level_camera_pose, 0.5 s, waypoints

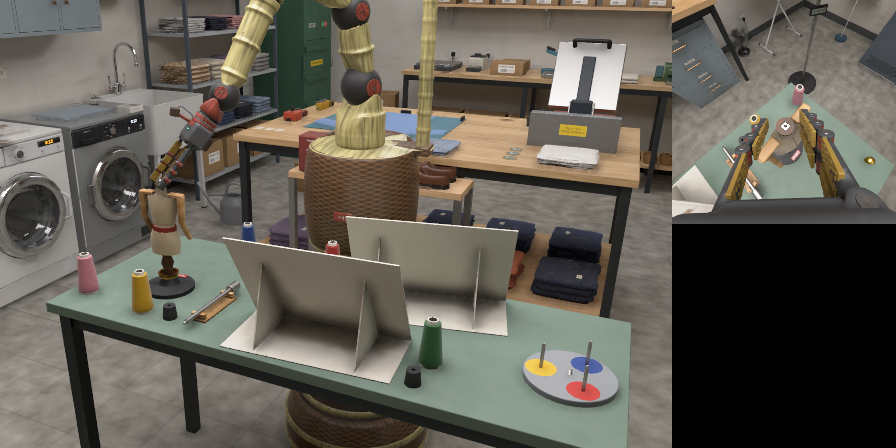R -458 483 1623, -60 76 -24, -39 -1 92, 50. Base. Camera 805, 0 35 94, 100 -1 0
R385621656440576476461499592050 B500500500

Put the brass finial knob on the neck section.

R391613661440577478464499593054
